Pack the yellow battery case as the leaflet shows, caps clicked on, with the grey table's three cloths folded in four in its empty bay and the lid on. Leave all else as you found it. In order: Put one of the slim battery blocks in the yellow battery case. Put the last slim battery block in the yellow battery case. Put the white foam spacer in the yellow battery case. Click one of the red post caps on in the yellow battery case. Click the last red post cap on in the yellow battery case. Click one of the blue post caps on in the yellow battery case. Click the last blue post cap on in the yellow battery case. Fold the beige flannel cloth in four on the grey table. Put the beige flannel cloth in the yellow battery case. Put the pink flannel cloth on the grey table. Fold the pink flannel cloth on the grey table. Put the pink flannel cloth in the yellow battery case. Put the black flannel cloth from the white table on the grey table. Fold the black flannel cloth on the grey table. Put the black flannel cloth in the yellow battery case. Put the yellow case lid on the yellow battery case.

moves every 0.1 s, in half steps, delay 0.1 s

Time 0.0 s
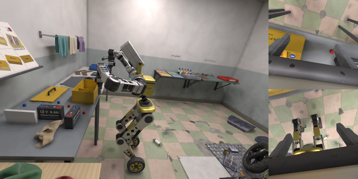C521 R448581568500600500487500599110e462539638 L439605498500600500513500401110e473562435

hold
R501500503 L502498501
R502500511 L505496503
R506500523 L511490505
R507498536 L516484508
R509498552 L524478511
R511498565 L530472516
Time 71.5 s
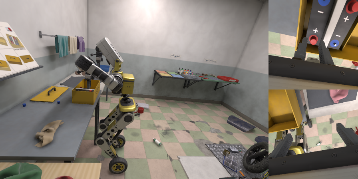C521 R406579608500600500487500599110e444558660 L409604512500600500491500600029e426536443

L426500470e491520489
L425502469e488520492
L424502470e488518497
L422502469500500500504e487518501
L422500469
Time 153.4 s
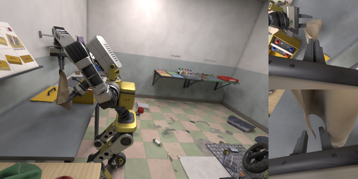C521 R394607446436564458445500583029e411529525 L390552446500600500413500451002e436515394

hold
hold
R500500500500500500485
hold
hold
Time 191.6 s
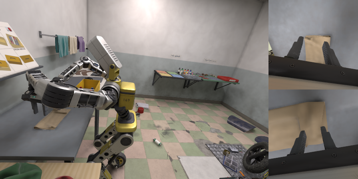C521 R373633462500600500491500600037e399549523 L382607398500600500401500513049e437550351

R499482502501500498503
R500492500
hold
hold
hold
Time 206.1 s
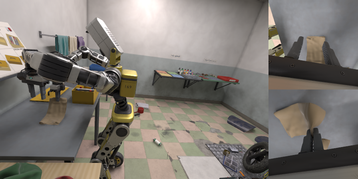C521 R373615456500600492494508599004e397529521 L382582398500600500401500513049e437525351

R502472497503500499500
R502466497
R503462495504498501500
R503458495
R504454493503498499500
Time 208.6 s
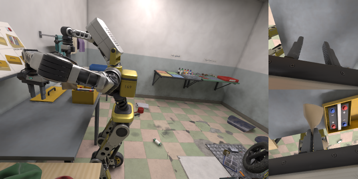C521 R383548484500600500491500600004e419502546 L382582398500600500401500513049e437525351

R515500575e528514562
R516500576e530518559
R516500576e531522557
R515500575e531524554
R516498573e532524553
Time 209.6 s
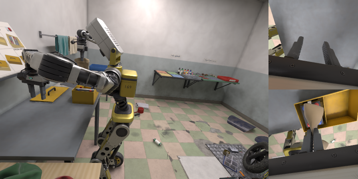C521 R392548526500600500491500600004e438515578 L382582398500600500401500513049e437525351

R512506571
R510510567
R506514562
R504518558
R503520553
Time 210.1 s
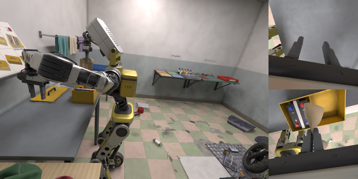C521 R396550546500600499491501600004e446526588 L382582398500600500401500513049e437525351

R501522549e522524515
R500524543e521518512
R499524538e518518509
R498524535
R496522531
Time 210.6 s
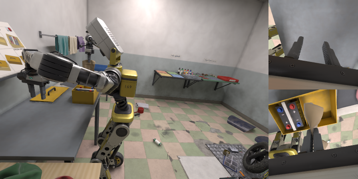C521 R396557559500600500491500600004e451534592 L382582398500600500401500513049e437525351

R497522527
R498518525
R498514521
R498514518
R498512513
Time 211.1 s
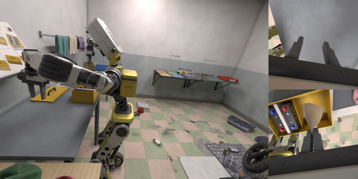C521 R395562566500600500491500600004e454540594 L382582398500600500401500513049e437525351

R499508512
R500504507
R499502504
hold
hold
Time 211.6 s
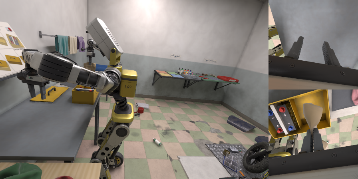C521 R395564569500600500491500600004e454542594 L382582398500600500401500513049e437525351

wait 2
R500502500
R499504502
R498506506
R499510509
R498514511
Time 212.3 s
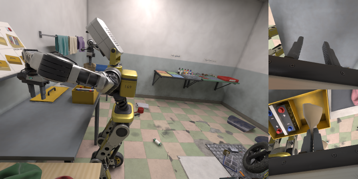C521 R395565570500600500491500600004e455542594 L382582398500600500401500513049e437525351

R498516513
R499520516
R498524518
R495526521
R495528521
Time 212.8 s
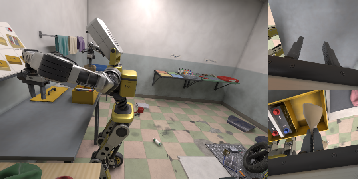C521 R394571574500600500491500600004e456546595 L382582398500600500401500513049e437525351

R497530522
R496530524
R496530524
R497530519
R498532513
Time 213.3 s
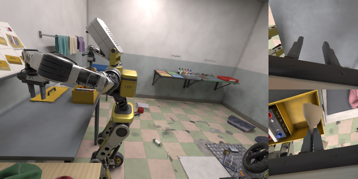C521 R393579580500600500492500600004e458551596 L382582398500600500401500513049e437525351

R498532506
R499532497
R501530488
R501524477
R504518469
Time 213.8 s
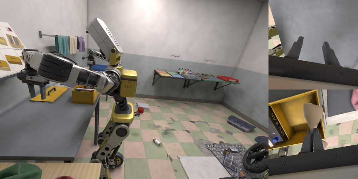C521 R393588580500600500492500600004e460554596 L382582398500600500401500513049e437525351

R503514466
R503514466
R502518468
R504520469
R504520469
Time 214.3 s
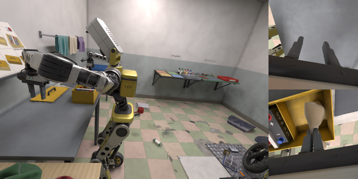C521 R394593571500600500492500600004e460554596 L382582398500600500401500513049e437525351

R503522471
R501522469
R503522471
R503524473
R503526473
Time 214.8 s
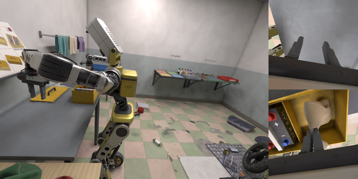C521 R395598563500600500491500600004e458553596 L382582398500600500401500513049e437525351

R503526473
R502526475
R502528475
R502528475e487500498
R502526475e486500500
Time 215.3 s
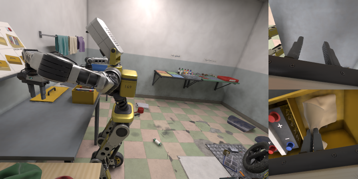C521 R395607555500600500492500600004e456551595 L382582398500600500401500513049e437525351

R502526475e484498499
R501526477
R500524478
R501518481
R503516485
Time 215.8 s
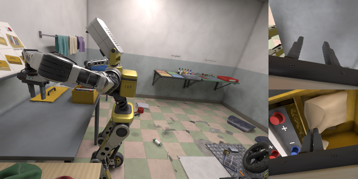C521 R396614548500600500491500600004e451550594 L382582398500600500401500513049e437525351

R502514489
R501510491
R500506493
R501504496
hold
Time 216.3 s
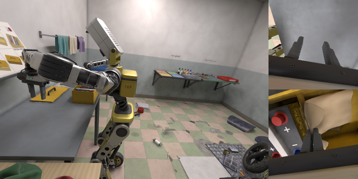C521 R396616546500600500492500600004e449550594 L382582398500600500401500513049e437525351

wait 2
R500498500
R501496503
R501492503
R501488503
R502484504
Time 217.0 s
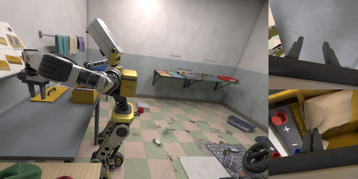C521 R396616546500600500491500600004e449550594 L382582398500600500401500513049e437525351

R501480506
R502474508
R502470508
R504468508
R503464509
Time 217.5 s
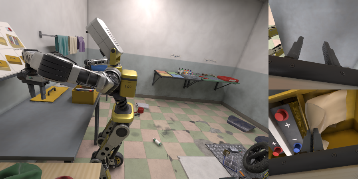C521 R397609548500600500491500600004e452550595 L382582398500600500401500513049e437525351

R503460509
R502458508
R503458507
R504458505
R504458505
